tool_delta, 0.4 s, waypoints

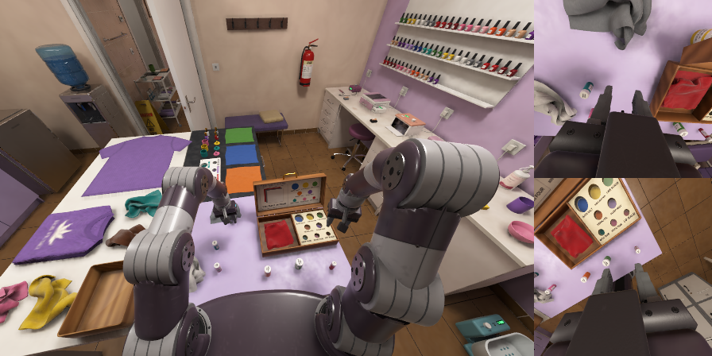R 257 591 347, 2 100 6, 97 0 -24, 42. L -179 758 464, 8 100 1, 99 -8 14, 38. Base. Camera 1699, 0 71 71, 100 0 0

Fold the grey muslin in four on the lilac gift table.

R500500500500500500500 L530428517506501493500 B500500500
